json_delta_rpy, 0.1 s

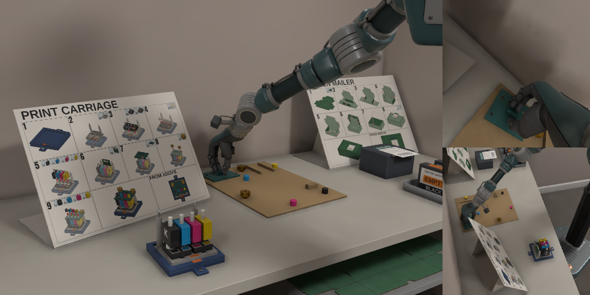R 616 -471 29, 1 -1 -100, 90 -44 1, 19, tips 15 30 124, 24 64 125, 6 64 125, -10 39 65, -22 39 59. Base. Camera 53 692 445, 42 -87 -26, -90 -44 1

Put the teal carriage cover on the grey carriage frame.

{"arm": {"position": {"x": -0.1, "y": 0.1, "z": -0.9}}}
